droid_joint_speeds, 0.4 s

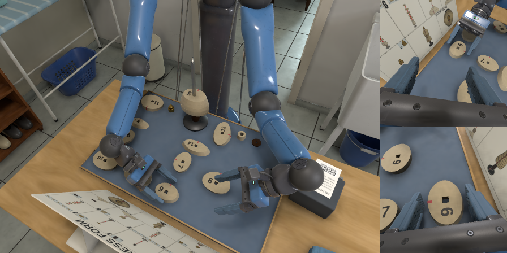R joints -20 48 39 55 -71 98, 656 181 28, 2 83 -56, 100 0 3, 72. L joints 33 42 72 61 -110 107, 640 362 151, 35 -76 -55, -91 -42 0, 82. Torso joints 578. Base. Camera 929 463 821, -53 -33 -78, -48 88 -5

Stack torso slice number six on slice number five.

[0.00, 0.01, -0.03, 0.01, 0.01, -0.02, 0.40, 0.00, 0.00, 0.00, 0.00, 0.00, 0.00, 0.13, 0.000, 0.000, 0.000, 0.000]
